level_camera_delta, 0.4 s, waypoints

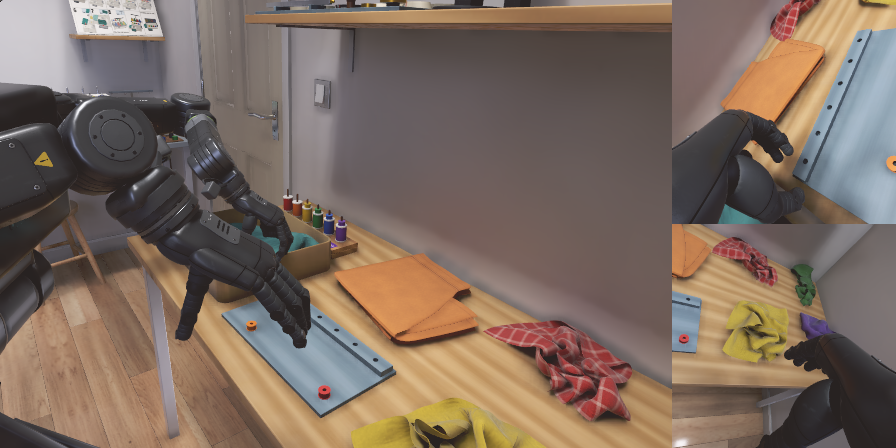R -91 288 405, 0 100 0, 99 0 13, 96, tips 15 -12 123, 21 106 124, 4 106 125, -13 107 122, -28 104 102. L -135 435 874, 0 100 0, -100 0 -4, 36, tips 15 -21 125, 23 -73 125, 7 -72 125, -10 -40 66, -21 -39 60. Base. Camera 559, 1 38 92, 100 -3 0

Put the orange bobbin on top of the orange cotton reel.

R500501499 L486534407499506500501t500501500i500500500m500500500r500500500l500500499 B500500501
